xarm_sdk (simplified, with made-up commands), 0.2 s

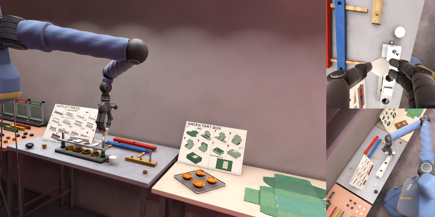R 492 -502 1006, 1 -1 -100, -99 11 -1, 39, tips 0 -32 176, 15 30 178, -15 30 178. Base. Camera -900 -1172 1419, 96 20 -17, 22 -97 7
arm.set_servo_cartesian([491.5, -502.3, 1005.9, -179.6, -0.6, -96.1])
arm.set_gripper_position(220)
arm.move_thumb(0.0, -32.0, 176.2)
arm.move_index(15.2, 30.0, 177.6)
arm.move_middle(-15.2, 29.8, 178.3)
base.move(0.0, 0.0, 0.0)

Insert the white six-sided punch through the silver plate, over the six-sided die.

arm.set_servo_cartesian([475.1, -452.6, 1016.4, -180.1, -0.2, -97.5])
arm.set_gripper_position(138)
arm.move_thumb(0.0, -17.9, 172.1)
arm.move_index(15.2, 19.0, 174.7)
arm.move_middle(-15.2, 17.0, 175.1)
